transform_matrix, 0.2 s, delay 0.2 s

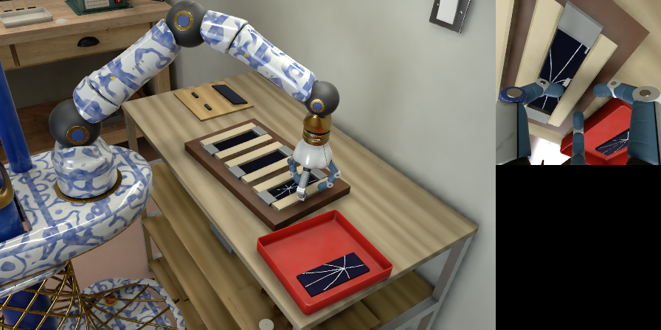R 489 -328 888, 0 1 -100, 2 -100 -1, 50, tips 0 -33 134, 29 16 134, -28 16 134. Base. Camera -147 -930 1592, 48 64 -59, 81 -58 3
matrix: 1.000 0.019 -0.003 0.489 0.019 -1.000 0.013 -0.328 -0.003 -0.013 -1.000 0.888; gripper: 0.050; thumb: 0.000 -0.033 0.134; index: 0.029 0.016 0.134; middle: -0.028 0.016 0.134
base: 0.000 0.000 0.000

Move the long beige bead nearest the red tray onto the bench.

matrix: 1.000 0.019 -0.003 0.485 0.019 -1.000 0.012 -0.329 -0.003 -0.012 -1.000 0.872; index: 0.029 0.016 0.133; middle: -0.029 0.017 0.134
